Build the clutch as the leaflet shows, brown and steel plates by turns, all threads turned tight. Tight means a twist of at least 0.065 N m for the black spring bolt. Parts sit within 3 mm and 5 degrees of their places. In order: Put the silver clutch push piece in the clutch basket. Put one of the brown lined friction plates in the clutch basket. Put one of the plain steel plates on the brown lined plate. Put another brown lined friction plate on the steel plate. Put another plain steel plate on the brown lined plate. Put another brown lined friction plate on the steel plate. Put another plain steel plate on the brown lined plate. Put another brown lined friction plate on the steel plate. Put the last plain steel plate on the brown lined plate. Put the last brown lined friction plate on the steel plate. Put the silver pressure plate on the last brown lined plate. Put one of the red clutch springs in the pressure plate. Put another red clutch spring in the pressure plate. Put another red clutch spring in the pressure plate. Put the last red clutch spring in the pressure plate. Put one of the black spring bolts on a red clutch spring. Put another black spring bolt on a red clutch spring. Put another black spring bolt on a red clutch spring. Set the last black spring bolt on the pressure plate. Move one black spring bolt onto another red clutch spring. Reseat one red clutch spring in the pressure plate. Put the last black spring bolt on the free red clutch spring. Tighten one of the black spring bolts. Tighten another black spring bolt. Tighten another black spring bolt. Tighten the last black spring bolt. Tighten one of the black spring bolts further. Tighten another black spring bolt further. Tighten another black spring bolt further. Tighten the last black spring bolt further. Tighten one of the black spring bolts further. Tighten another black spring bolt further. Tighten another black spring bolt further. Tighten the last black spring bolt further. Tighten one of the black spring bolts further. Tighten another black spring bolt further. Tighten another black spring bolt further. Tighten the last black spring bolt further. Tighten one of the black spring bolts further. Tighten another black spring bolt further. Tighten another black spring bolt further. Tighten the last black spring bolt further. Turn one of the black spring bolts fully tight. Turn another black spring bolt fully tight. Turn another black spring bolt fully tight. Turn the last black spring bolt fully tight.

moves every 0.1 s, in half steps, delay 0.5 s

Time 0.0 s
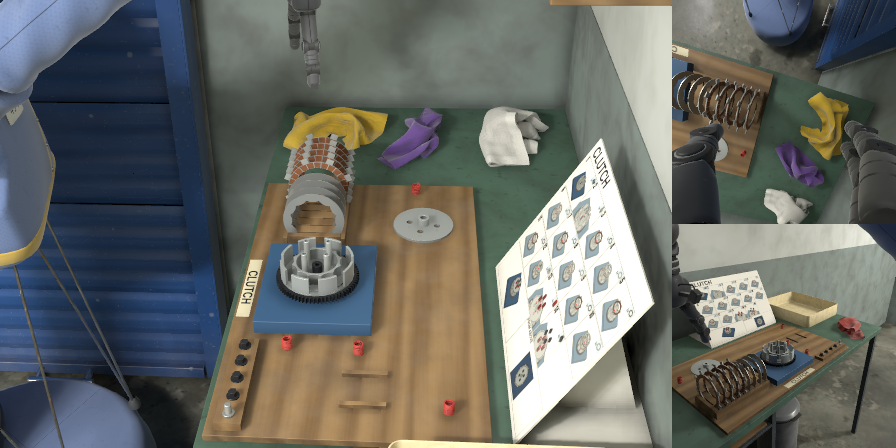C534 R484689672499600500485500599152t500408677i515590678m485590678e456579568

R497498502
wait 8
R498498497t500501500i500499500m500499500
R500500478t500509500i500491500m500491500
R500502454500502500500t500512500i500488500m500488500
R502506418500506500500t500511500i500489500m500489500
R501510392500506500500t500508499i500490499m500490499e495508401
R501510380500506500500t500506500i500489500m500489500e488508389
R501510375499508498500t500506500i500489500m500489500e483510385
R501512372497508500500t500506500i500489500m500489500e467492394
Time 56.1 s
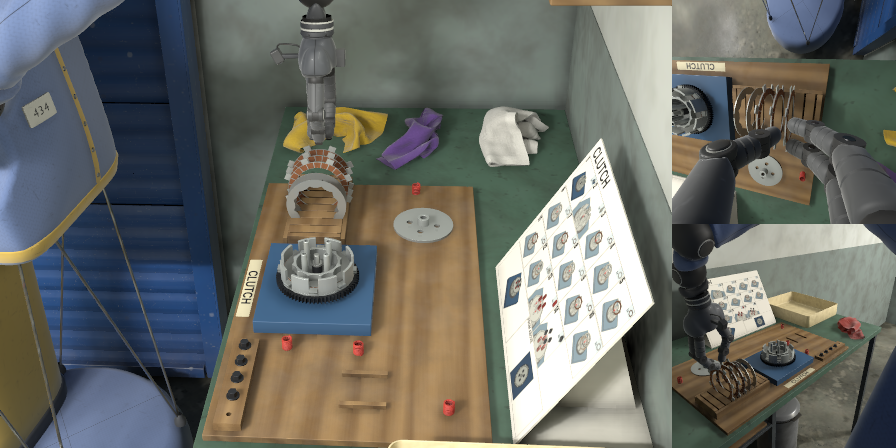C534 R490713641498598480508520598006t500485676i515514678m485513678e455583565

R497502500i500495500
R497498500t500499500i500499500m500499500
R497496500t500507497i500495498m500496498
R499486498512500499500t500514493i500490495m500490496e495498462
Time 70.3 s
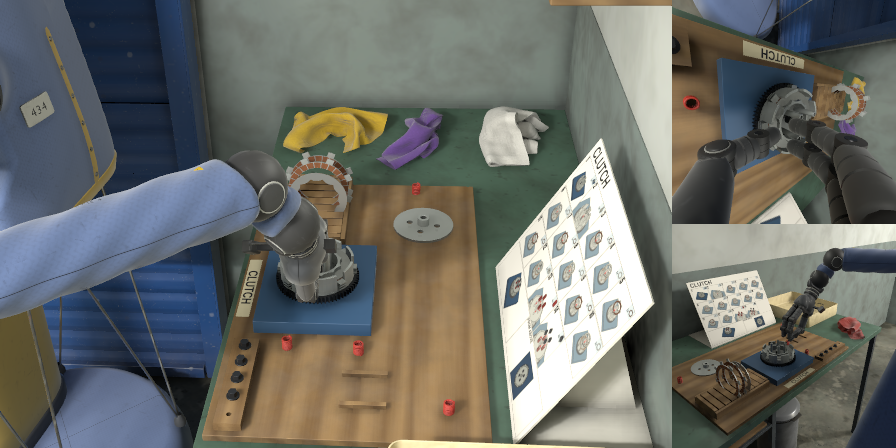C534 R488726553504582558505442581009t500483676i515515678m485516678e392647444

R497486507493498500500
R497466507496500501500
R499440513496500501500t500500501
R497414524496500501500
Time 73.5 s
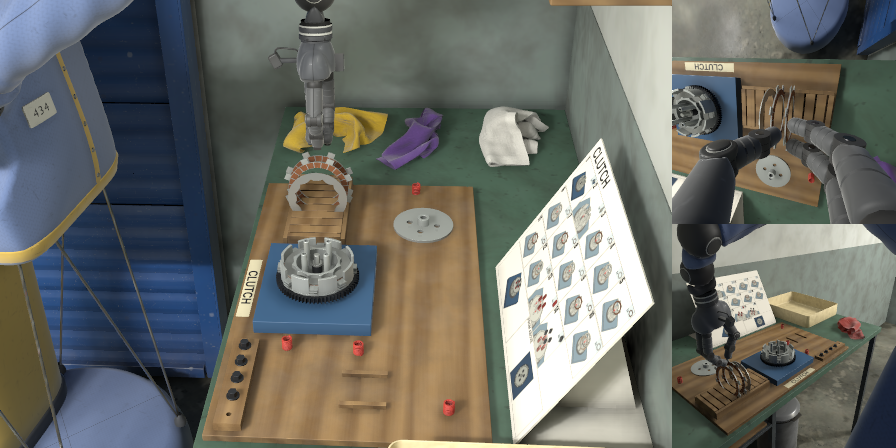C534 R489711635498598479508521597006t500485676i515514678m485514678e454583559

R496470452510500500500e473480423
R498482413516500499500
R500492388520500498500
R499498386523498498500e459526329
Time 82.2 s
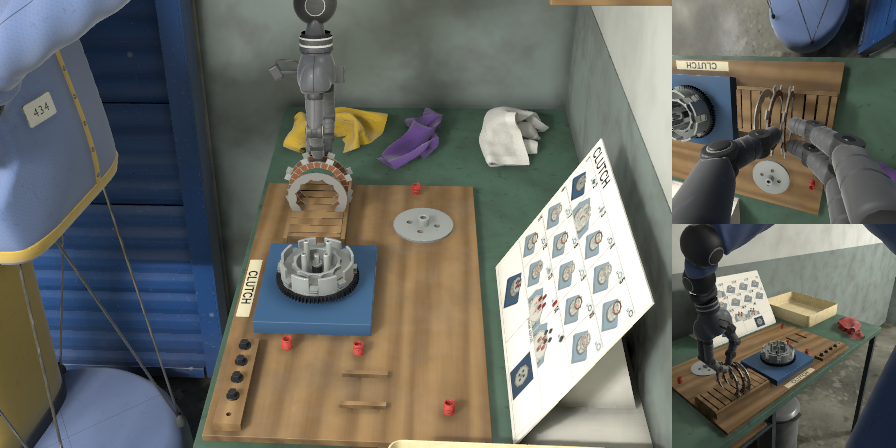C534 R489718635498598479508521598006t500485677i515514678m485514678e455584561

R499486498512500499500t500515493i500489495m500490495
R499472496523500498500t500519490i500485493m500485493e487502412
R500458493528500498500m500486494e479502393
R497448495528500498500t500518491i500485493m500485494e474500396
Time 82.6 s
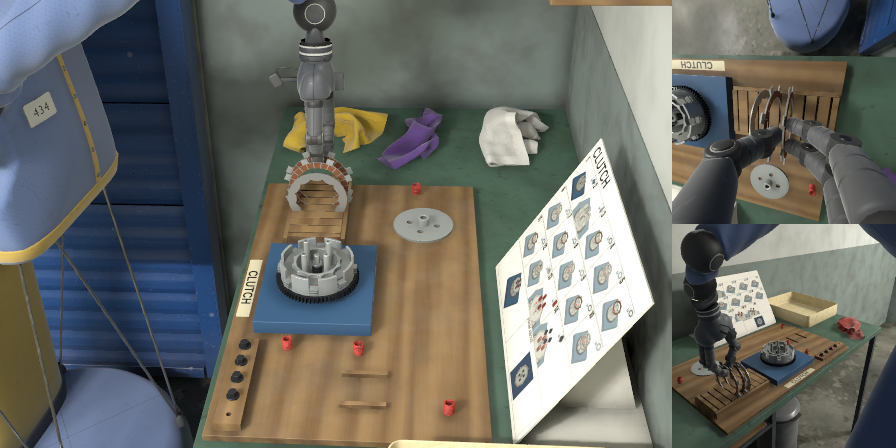C534 R489720634498598479508521598001t500488677i515511679m485511679e456585561

R498428497519500499500e469486421
R498410497514502500500e460468443
R497408492520506498500e447470420
R494418485532510497500e445498375
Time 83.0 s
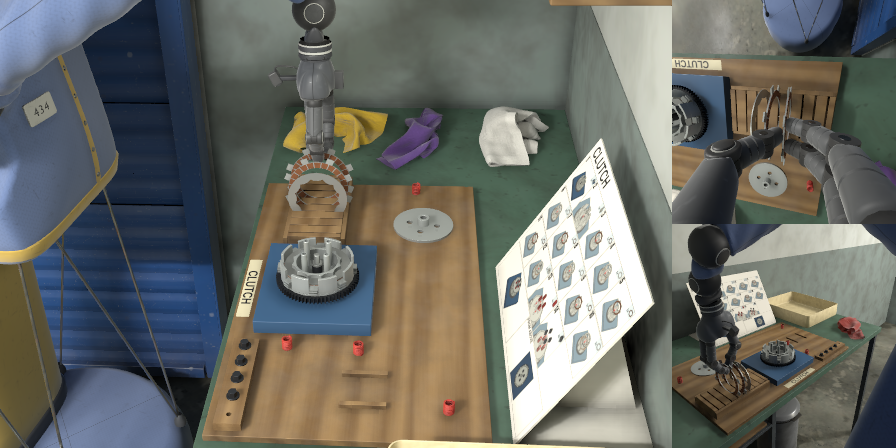C534 R489717634499599490508510599000t500490676i515510678m485510678e453585547

R491432470538512495500e448530349
R491456455540512494500e448554339
R491480448537512494500
R491486445535512495500
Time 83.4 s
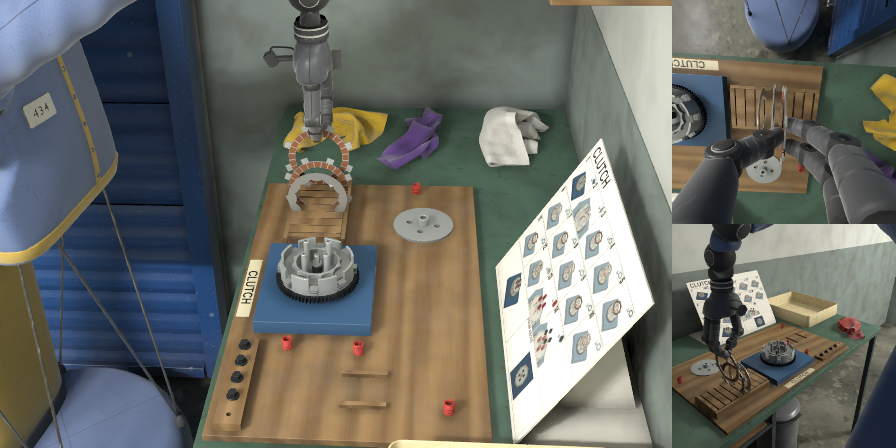C534 R489702633501600504509496600000t500490676i515510678m485510678e444579531

R489490442534510493500
R489498435531510493500e423588358
R488506428531510493500e415592367
R487510426530508494500e409596376
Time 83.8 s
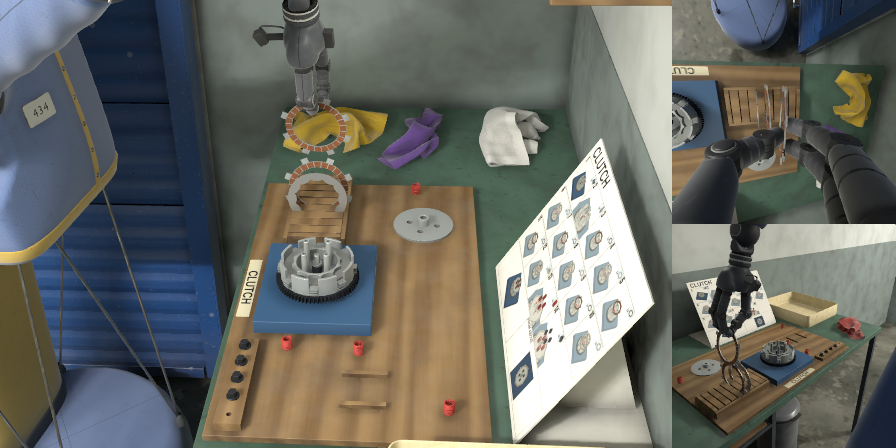C534 R487690625508594532517467593000t500490676i515510678m485510678e433587501

R489512422530508491500e398602381
R489516422530508491500e391604393
R488520420530510491500e383606402
R492526418530510491500
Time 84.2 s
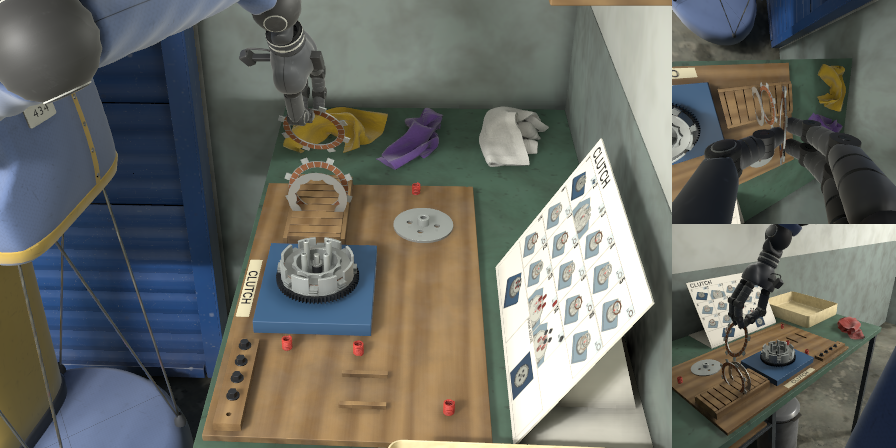C534 R486689614515586549521449583000t500490676i515510678m485510678e418604473

R493532417532510490500
R495536416532510490500
R497548412534510486500e369610448
R499562408537510484500e365604457
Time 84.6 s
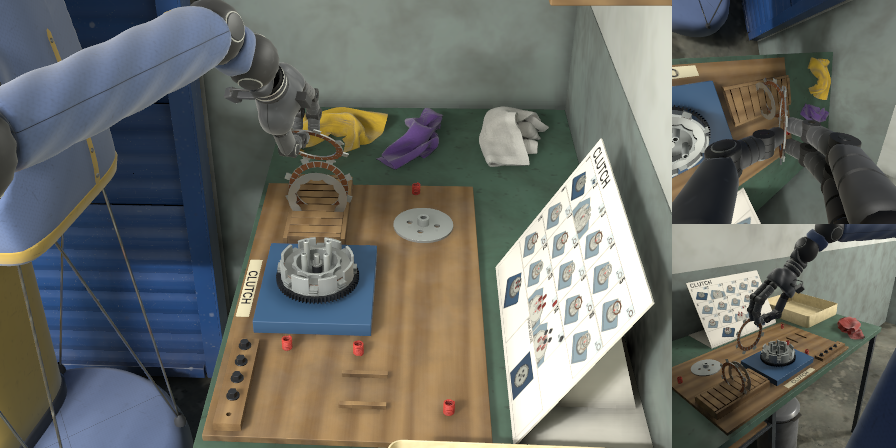C534 R484692597523572565522431569000t500490676i515510678m485510678e396624451

R500570410537510484500e380594471
R502568418536508485500e408576484
R503558437530504487500e441558492
R502548457522502490500t500516492i500484493m500485493e466542497
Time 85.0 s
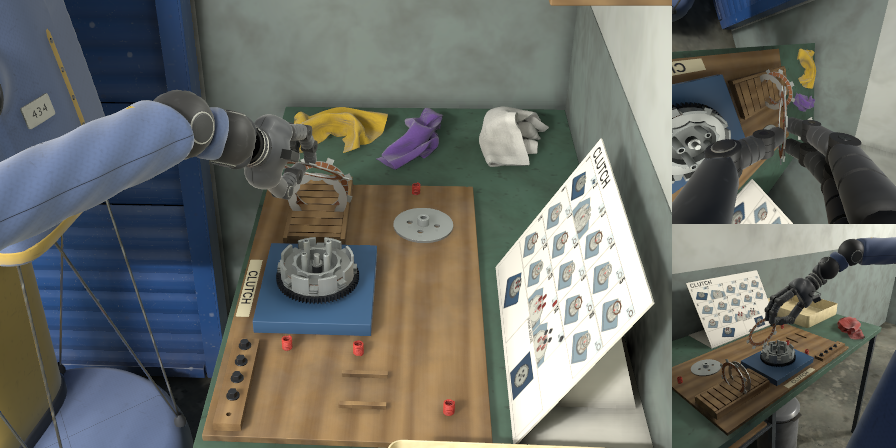C534 R483698580533554578521416550000t500490676i515510678m485510678e370646438

R500538476513500494500
R498530490507500495500
R498524497
R498520501
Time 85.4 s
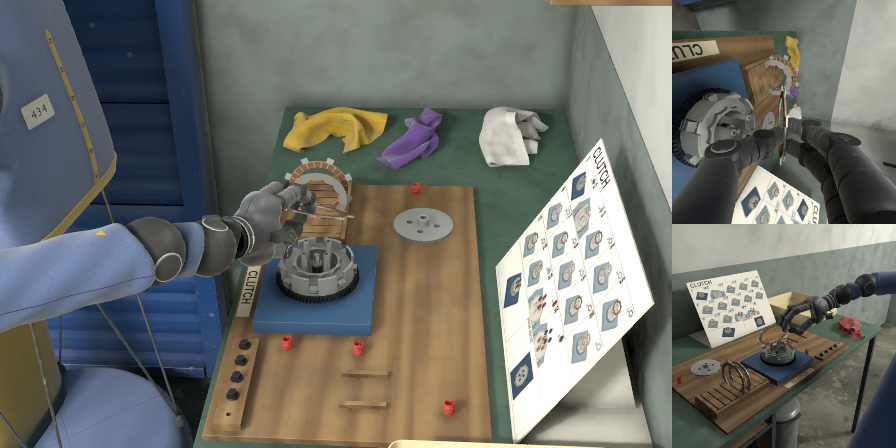C534 R483711562543529586513404525000t500490676i515510678m485510678e352662434

R500512503
R498506504
R500500503
hold
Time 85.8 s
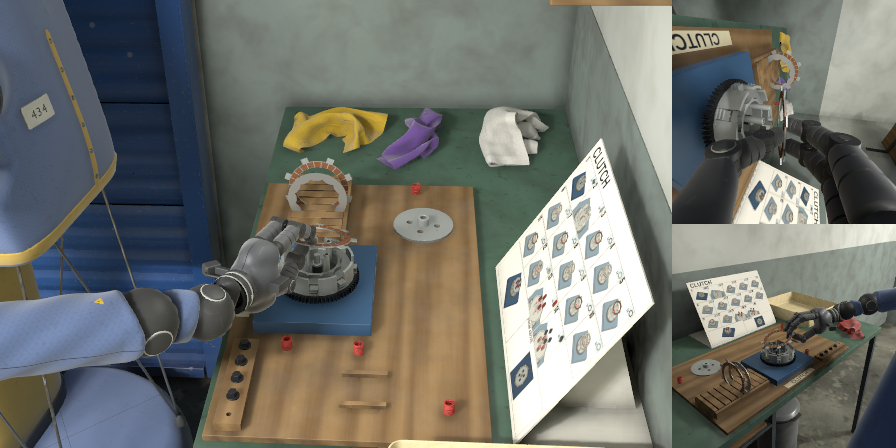C534 R483719557544519588509402517000t500490676i515510678m485510678e350666434

hold
hold
hold
hold
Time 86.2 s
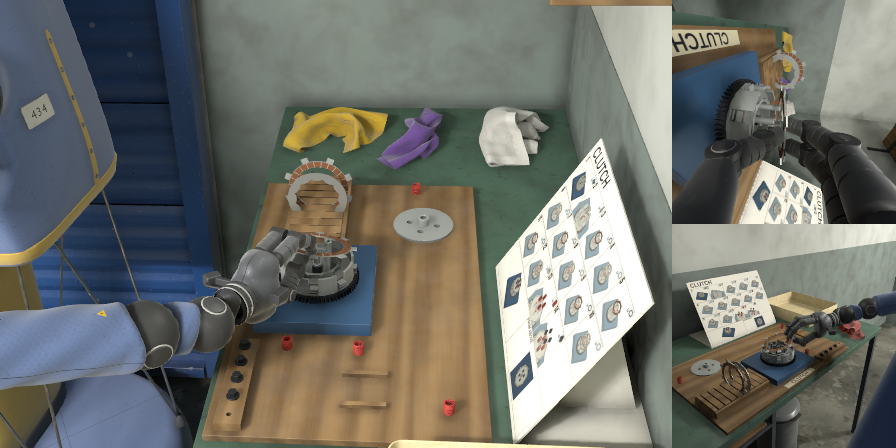C534 R483722557544519588509402517000t500490676i515510678m485510678e350667434

R498496504
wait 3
R497502502
R497506502
R498508501
R498506501500498500500t500512495i500488495m500488495
Rt500504498i500496498m500496498
R500494503t500499500i500501500m500501500
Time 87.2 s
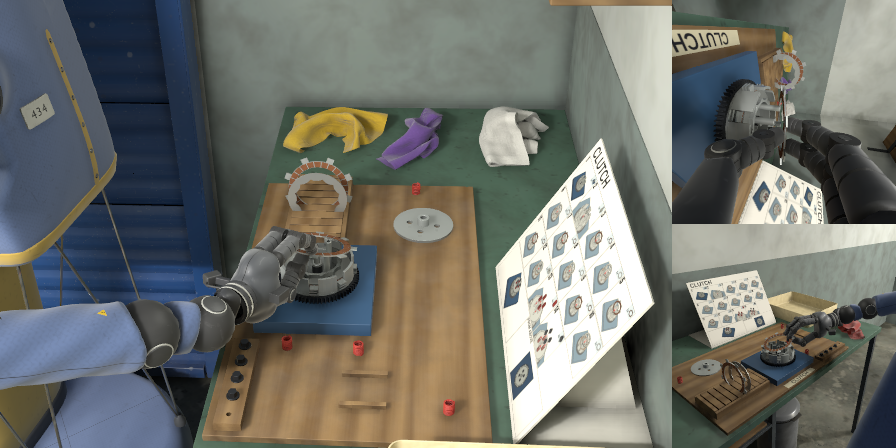C534 R483722557544519588509402517000t500490676i515510678m485510678e350667434

R500490503498500501500t500498500i500502500m500502500
R498488501497500502500t500497500i500503500m500503500
R497490500491500504500t500496500i500504500m500504500
R496492498483500507500t500495500i500505500m500504500
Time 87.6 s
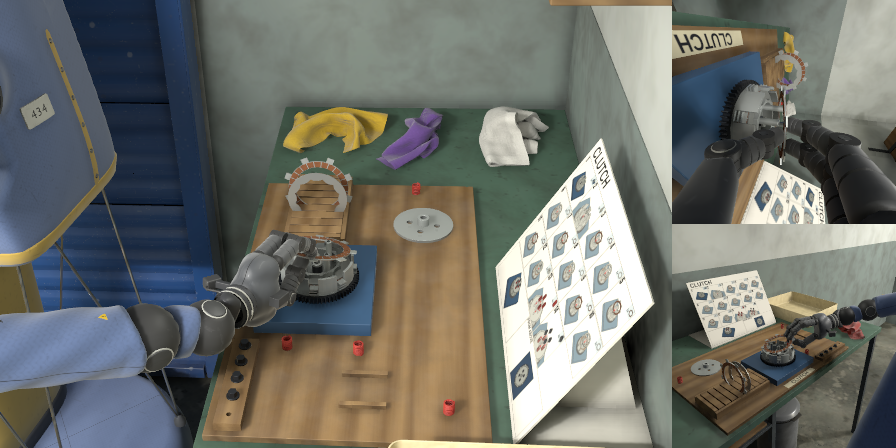C534 R483724557543519588508402517000t500490676i515510678m485510678e351668434

R495494496473500514500
R495494493465500517500e510458500
R495496493458500520500t500499500m500501500e527450503
R497500495456500521500e545444508
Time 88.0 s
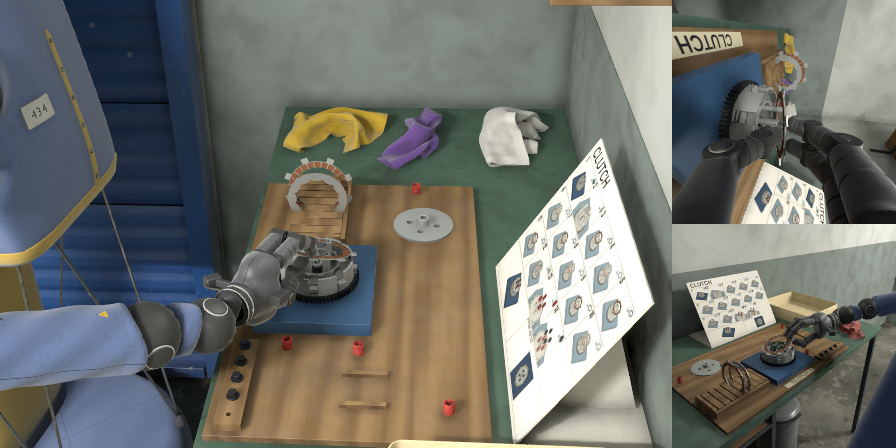C534 R483723557543521588510402519003t500487676i515513678m485513678e350666434

R497504500458500520500
R498504501462500519500
R499496506464500518500
R501486509467500516500
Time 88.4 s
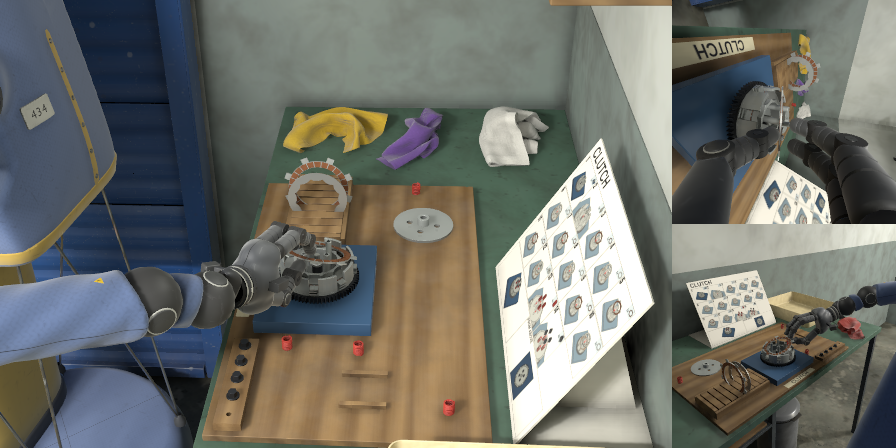C534 R482723555540541582519409537012t500482676i515517678m485516678e353659434

R502472510472500512500
R503462515478498510500t500502501i500497500m500498500
R504452541478490510500t500504499i500496499m500496499e578430536
R509450572478482510500t500502500i500497500m500498500e606420550
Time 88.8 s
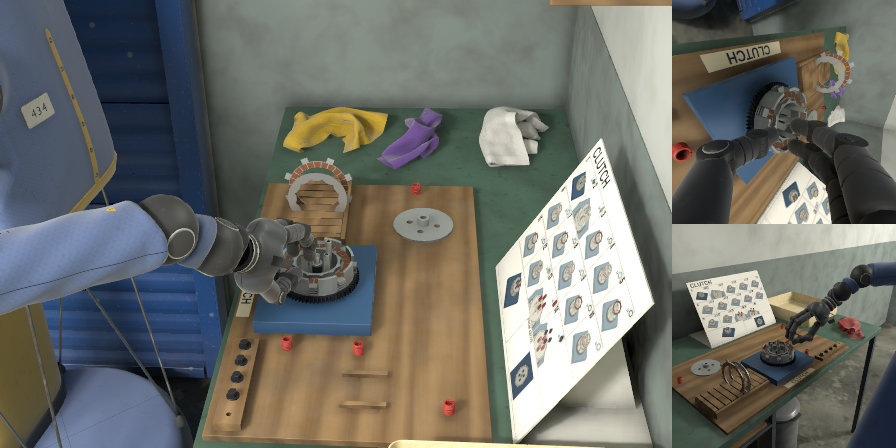C534 R481725554533567566530426560012t500482676i515517678m485516678e365648436

R512456601483474507500i500499500e618422564
R512468616488468504500
R510474622494468502500
R510478622498470501500e604470569
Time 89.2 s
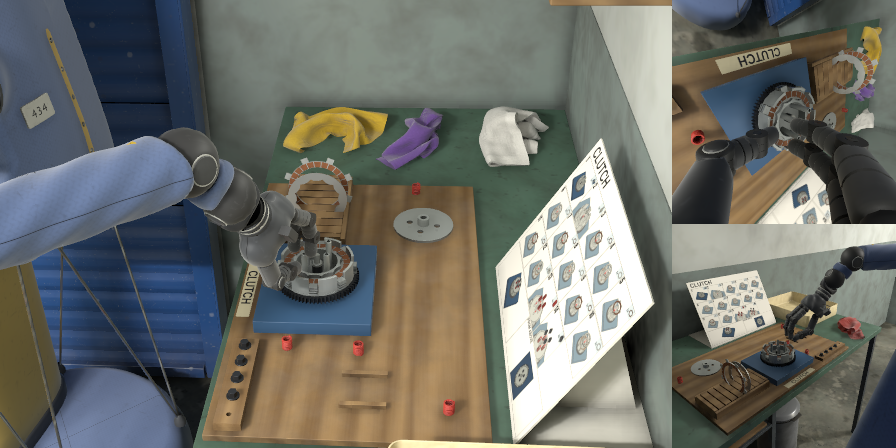C534 R482719555526580553535441572010t500483677i515516678m485516678e379636441

R507486622500476500500e596478567
R506490620502482499500e586486564
R507496615506488498500e573500556
R506500603509494499500e561510545
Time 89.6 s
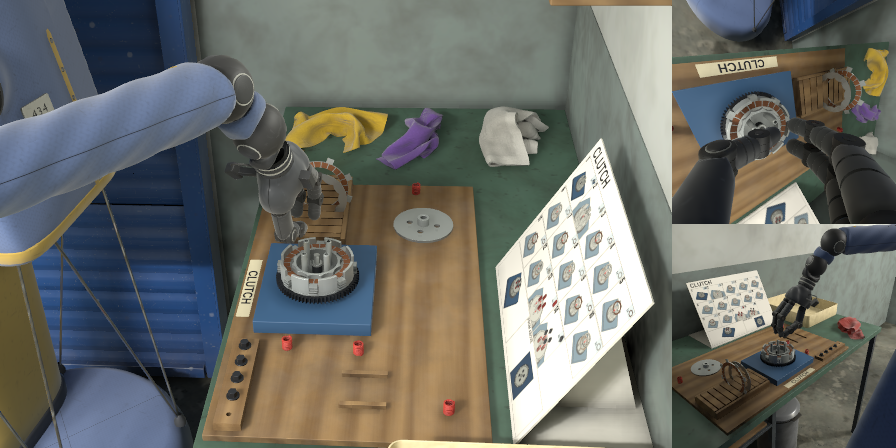C534 R484712576513587547522451584007t500484676i515514678m485514678e404622456

R503510578507498500500
R501518558506498498500
R500522532
R498520514
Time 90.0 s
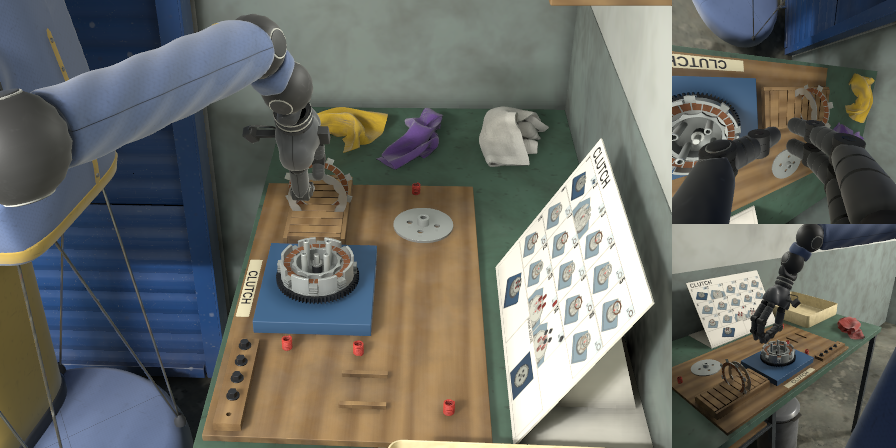C534 R486709600505587549509451587007t500484676i515514678m485514678e423618470

R498512504
R500506503
R500500503
hold
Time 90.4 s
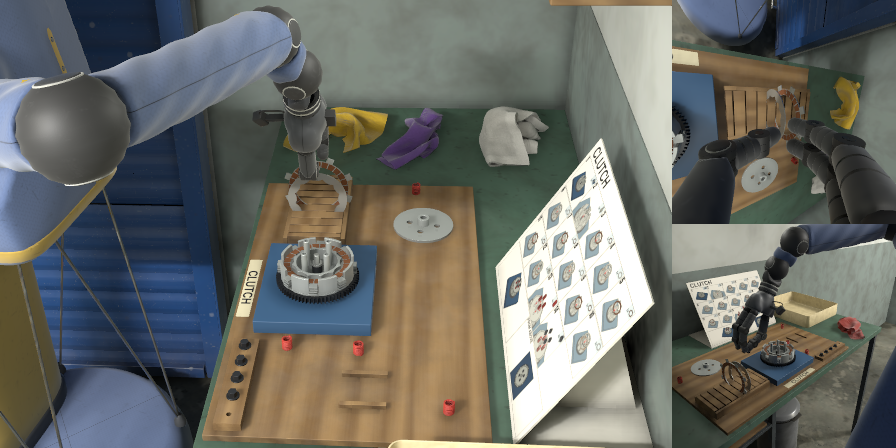C534 R487712616504585552506447585007t500484676i515514678m485514678e432621476

hold
hold
R499508508
R499520516
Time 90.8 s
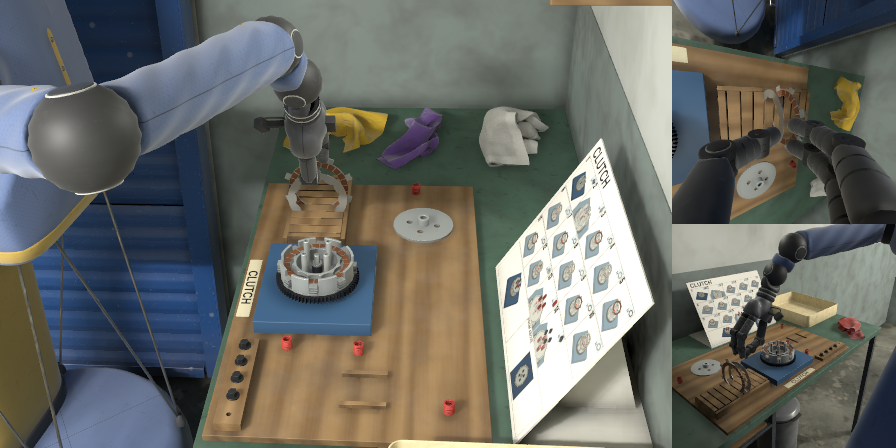C534 R488715616504585553506447585007t500484676i515514678m485514678e432622476

R500524517
R500522514e510510508
R498520511500500500500
R499520508
R499518506
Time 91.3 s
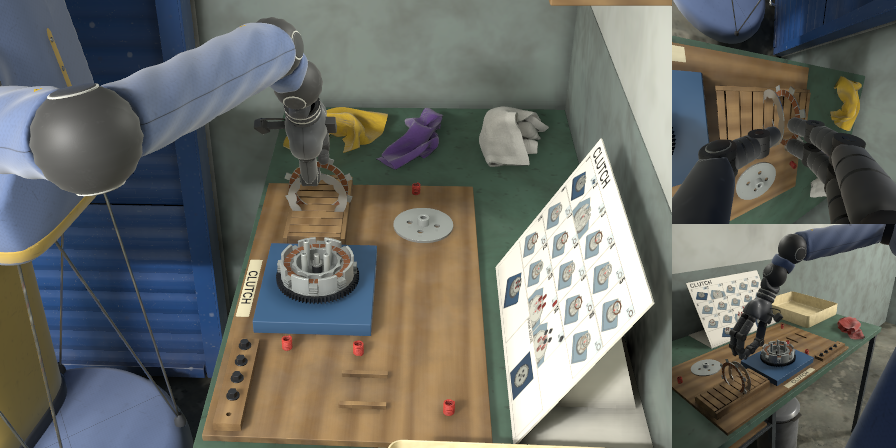C534 R487717618504585553506447585007t500484676i515514678m485514678e434624477

R500516503t500504500i500495500m500495500
R498510504t500505500
Ri500494500m500494500
R498498504t500501500i500499499m500499499
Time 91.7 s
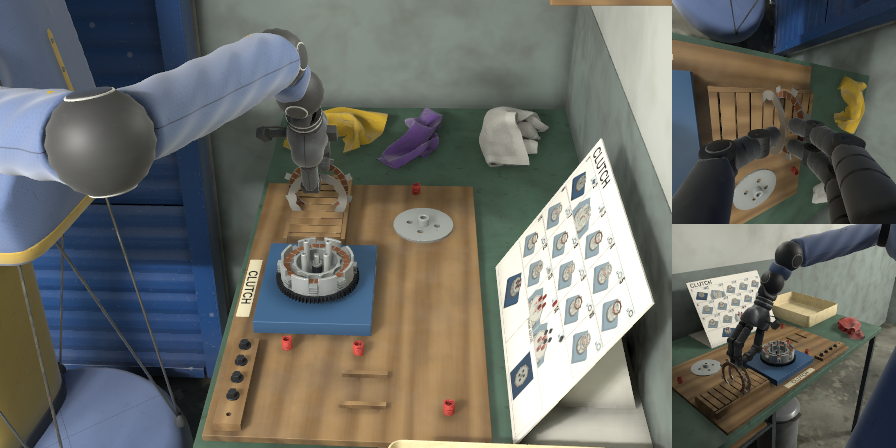C534 R488722620504585553506447585007t500484676i515514678m485514678e436626479

R498496504498500501500t500505497i500495497m500495497
R499490506487500502500t500510495i500491496m500492496
R500482507474500501500t500514493i500489495m500489495
R501474512464500501500t500513494
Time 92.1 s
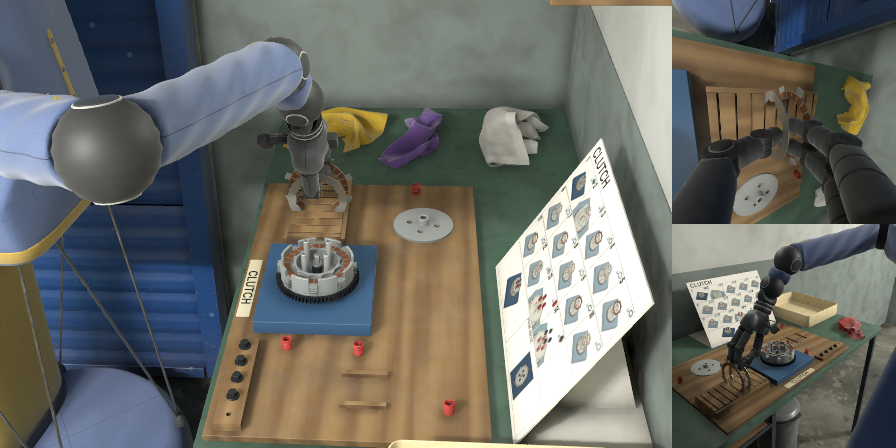C534 R488724620504585553506447584001t500487677i515511679m485511679e437627479

R499472513462500502500e537410599
R497470509463500504500e529410601
R498466504467500501500
R500450493478500500500m500492497
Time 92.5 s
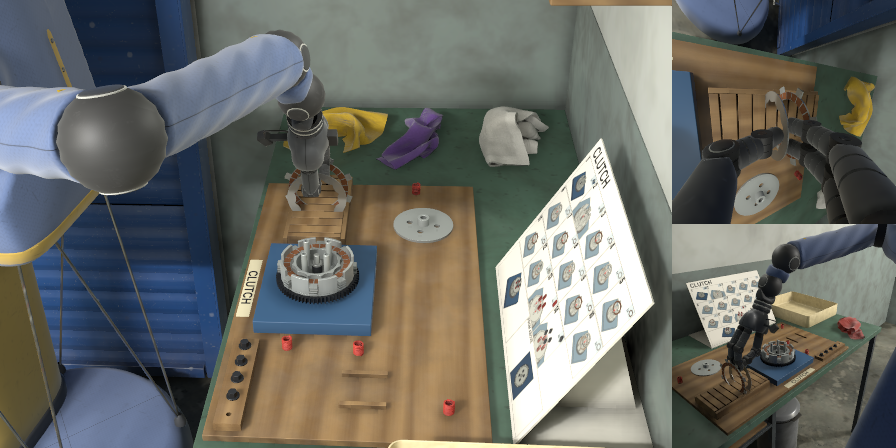C534 R488723620503589546506454589000t500488676i515509678m485509677e440621485

R500436478493500500500e472448502
R498438448507500500500e442468441
R496452425519500499500e421502394
R495466413526500499500e413538368
